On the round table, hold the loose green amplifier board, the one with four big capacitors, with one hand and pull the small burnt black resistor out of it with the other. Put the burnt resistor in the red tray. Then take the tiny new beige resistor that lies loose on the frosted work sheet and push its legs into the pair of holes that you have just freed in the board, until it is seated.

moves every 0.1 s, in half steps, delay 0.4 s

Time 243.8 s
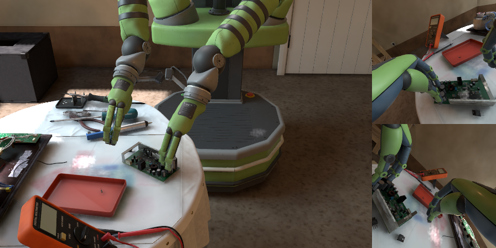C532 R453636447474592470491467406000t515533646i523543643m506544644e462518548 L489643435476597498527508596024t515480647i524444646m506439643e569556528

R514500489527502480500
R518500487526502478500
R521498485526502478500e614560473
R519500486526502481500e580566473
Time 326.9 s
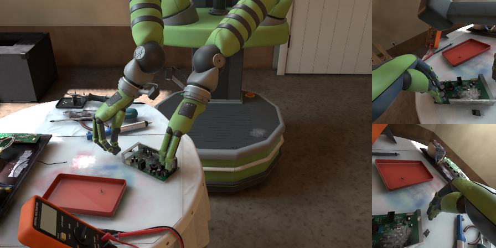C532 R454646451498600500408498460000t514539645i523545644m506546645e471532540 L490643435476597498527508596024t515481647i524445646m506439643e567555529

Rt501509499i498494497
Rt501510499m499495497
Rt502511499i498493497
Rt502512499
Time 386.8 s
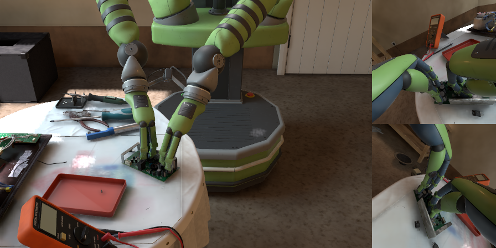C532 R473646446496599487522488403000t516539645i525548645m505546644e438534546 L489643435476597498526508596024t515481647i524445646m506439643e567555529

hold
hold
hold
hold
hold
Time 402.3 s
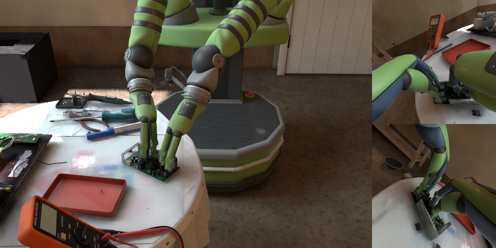C532 R474646446494596472516474405000t514540645i525547644m505547644e490527543 L489643435476597498527508596024t515481647i524445646m506439643e567556529

hold
R499502498
Rt500498499
R500502500
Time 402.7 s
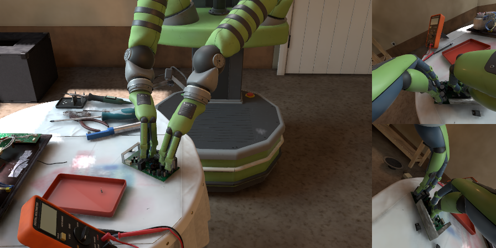C532 R474646446494596472516474405000t514540645i525547644m505547644e490527543 L489643435476597498527508596024t515481647i524445646m506439643e567556529

Rt501514496i497489495m500494497
Rt500498499i499498499m500498499
R501504502t501513497i497490496m500494498
Rt500493500i500501501m500499500
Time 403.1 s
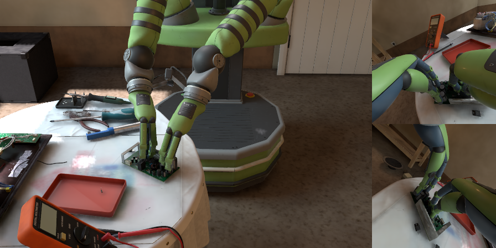C532 R474646446494596472516474405000t514540645i525547644m505547644e489527543 L489643435476597498526508596024t515481647i524445646m506439643e567556529

hold
Rm500499500
Rt500494499
hold
hold
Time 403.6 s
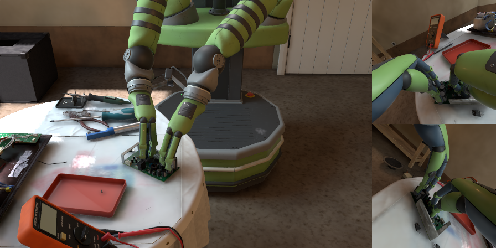C532 R474646446494596472516474405000t514541645i526546645m504547645e489527543 L489643434476597498526508596024t515481647i524445646m506439643e567556529

hold
hold
Ri499499499
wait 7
R501500502
R501496502
R501492502
R501486502
R501482502502500499500
R498480501504500495500
R494482499508500491500
R490484497514500489500
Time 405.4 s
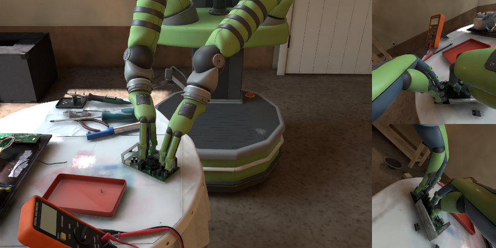C532 R474645446494596472516474405000t515540645i525547645m504547645e489526544 L489643434476597498526508596024t515481647i524445646m506439643e567556529

R490486497516500488500
R489484496516500488500
R492486499516500488500
R489484496514500489500
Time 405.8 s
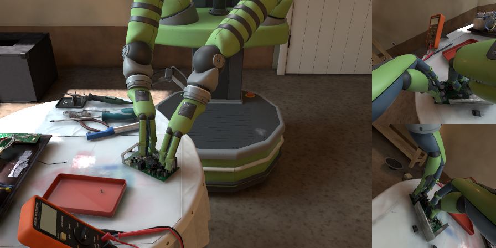C532 R474643446497597476516476404000t515540645i525547645m504547645e482523544 L489643435476597498527508596024t515481647i524445646m506439643e567556529

R492488496514500489500
R489484496510500490500
R490484497m501499499
R494488499502500496500
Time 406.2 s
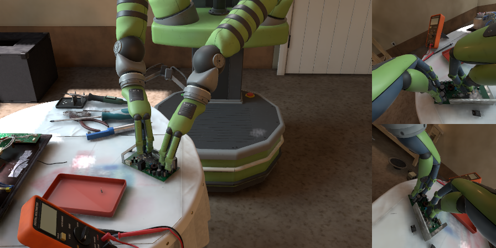C532 R472642446503599485514485402000t515540645i525547645m504547645e463522545 L489643435476597498527508596024t515481647i524445646m506439643e567555529

hold
R501498502
hold
hold
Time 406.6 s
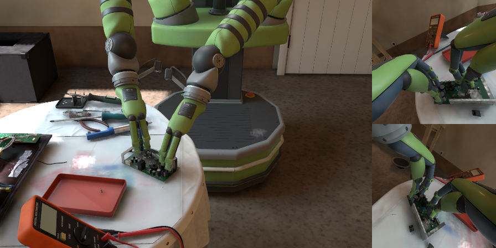C532 R471639445508599491513490401000t515540645i525547645m505547645e447526547 L489643435476597498527508596024t515481647i524445646m506439643e567555529

hold
hold
hold
hold
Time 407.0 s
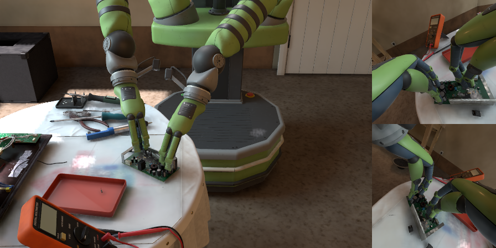C532 R471639445508599491513490401000t515540645i525547645m505547645e446526547 L489643435476597498527508596024t515481647i524445646m506439643e567556529

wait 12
Rm499499500
hold
hold
Rm500499500
hold
hold
Ri500499500m501499499
hold
hold
hold
hold
hold
hold
hold
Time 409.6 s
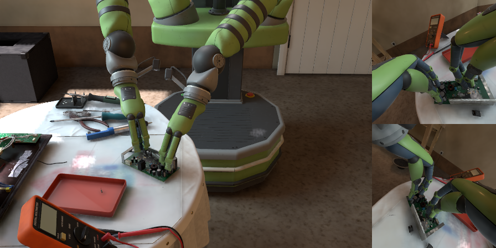C532 R471639445508599491513490401000t515540645i525547645m505547645e446526547 L489643435476597498527508596024t515481647i524445646m506439643e567556529

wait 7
Ri499499500
Ri499499499
hold
hold
hold
Ri499498500
hold
hold
hold
hold
hold
hold
Ri500499499
Rt500494499
hold
hold
Rt499495499
hold
hold
R501480502t500493499i500501500m500501500 Lt502481500i496517492m500506497
R500458503t499484499i500508500m500509500e472492516 L502508503t500501500i500501500m500501500
R496438508t499475500i500518501m500513500e460480527 L502506503i500499500m500499500
R491430514t499474500i501519500m500518500 Lt500501500i500499500m500498500
R480434527i499513499 L501504504t500501500i499499499m500497500
R471442539t500490499m500508499 Lt500502500i499498499m500497500
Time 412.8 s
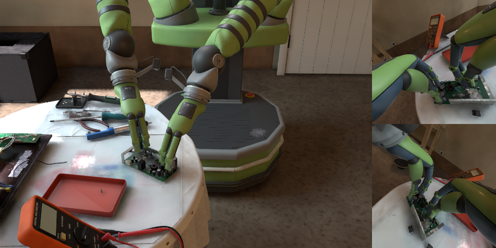C532 R471637445508599491514490401000t515538645i525549645m505549645e445525548 L489643435476597498527508596026t515482647i524444646m506439643e567556529

R461452548i498501499m500502499 L502502503t500507500i499491498m500492500
R459456552 Lt501508499i500487497
R456460555 Li499488497m500496501
R456460555t500498500 L501494502t500501500i499496499m500501501
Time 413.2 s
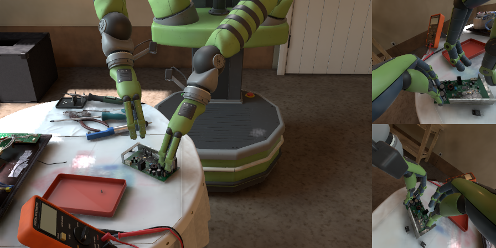C532 R468626448508599491513490401036t515517646i525568644m505567644e438519555 L489643435476597498527508596032t514485646i524441646m506436643e567556529

R458460554 L504482502t500497500i499502500
R456460555i500499500m501500500 L510466503t500496500m500502500
R458460554 L516444508t500496500
R458462554 L522428513
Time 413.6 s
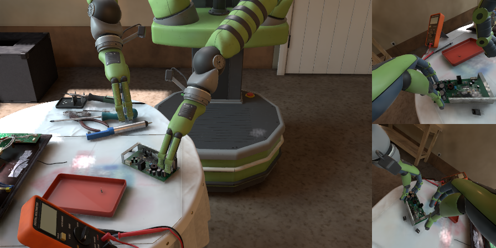C532 R460619457508599491513490401037t515516646i524568644m505567644e432512563 L490643435476597498527508596048t515491646i523428643m506430644e567556529

R459464552 L529422529
R462466550 L534424547
R466470542 L539432563e540392530
R473474535 L541438572e536392538
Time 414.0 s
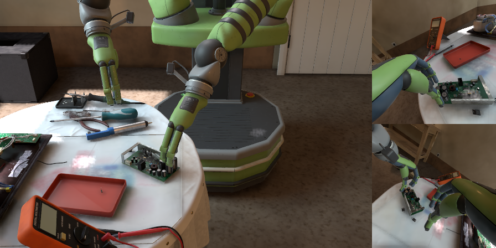C532 R453613466508599491514490401038t515514646i524567644m506567644e425507573 L491636436476597498527508596040t515486646i523431643m506431644e570549529

R484482522 L542444574e529398543
L542446574e524404547
R499496506 L537450570e522416546
L534454562e519428543
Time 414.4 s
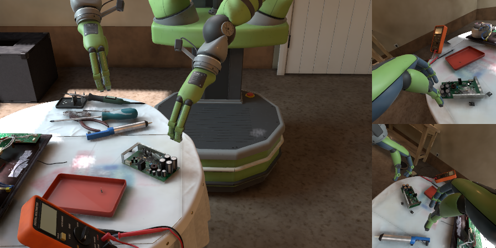C532 R446607474508599491514490401038t515514646i524567644m506567644e419504582 L498623446476597497527509596040t515486646i523431643m506431644e576531534

L528462554e516442538
L523468545e514454532
L517480530e511474519
Le509490508
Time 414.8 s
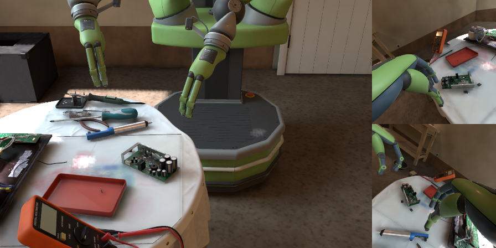C532 R445607474508599491513490401038t515514646i524567644m506567644e418504584 L503616456476597498527509596040t515486646i523431643m506431644e579515543

hold
L502498503
hold
hold
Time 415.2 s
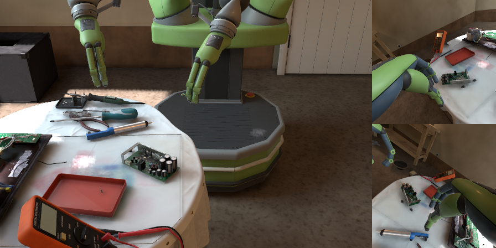C532 R445607474508599491514490401038t515514646i524567644m506567644e418504584 L506612461476597498527509596040t515486646i523431643m506431644e580508547

hold
hold
hold
hold
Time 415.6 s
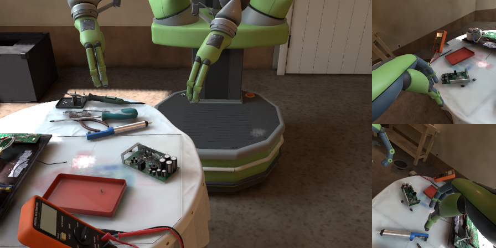C532 R445607474508599491514490401038t515514646i524567644m506567644e418504584 L506612461476597498527508596040t515486646i523431643m506431644e581508547

hold
hold
hold
hold
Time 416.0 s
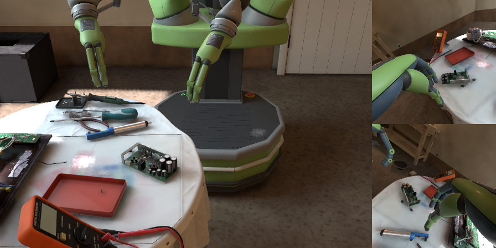C532 R445607474508599491514490401038t515514646i524567644m506567644e418504584 L506612461476597498527508596040t515486646i523431643m506431644e581508547

hold
hold
hold
hold
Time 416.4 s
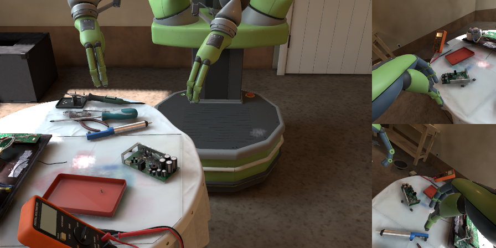C532 R445607474508599491514490401038t515514646i524567644m506567644e418504584 L506612461476597498527508596040t515486646i523431643m506431644e581508547

done
